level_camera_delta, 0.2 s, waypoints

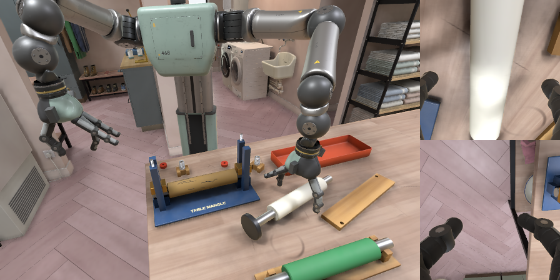R -369 301 488, 0 100 0, 97 0 26, 60, tips 0 -39 144, 23 101 131, 0 38 147, -23 101 131. L 235 493 480, -3 100 -3, 54 -1 -84, 114, tips 0 67 146, 23 -102 129, 0 -64 147, -23 -103 129. Base. Camera 544, -3 52 86, 100 5 0

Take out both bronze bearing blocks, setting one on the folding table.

R537500505496499499501t500500500i500502498m500500500r500502498 L499463501500500500483t500491500i500500500m500510500r500501501 B500500500
